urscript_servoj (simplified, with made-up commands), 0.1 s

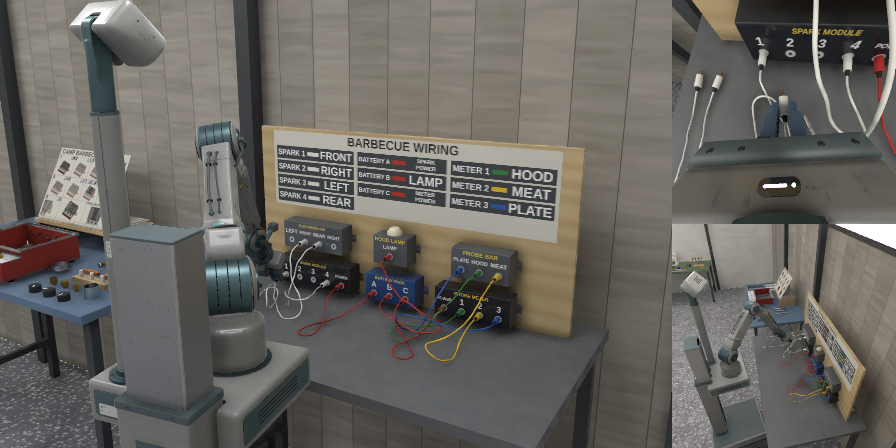R joints -36 44 -13 108 45 -12 -19, 646 217 79, 66 2 -75, 2 -100 -2, 13. Torso joints 553. Camera -1039 -737 773, 88 40 -27, 41 -91 -2
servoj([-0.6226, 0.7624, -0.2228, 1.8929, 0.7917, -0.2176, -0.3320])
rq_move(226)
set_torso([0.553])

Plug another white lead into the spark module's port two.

servoj([-0.8632, 0.9567, -0.5669, 1.7359, 1.1218, -0.0348, -0.3296])
rq_move(255)
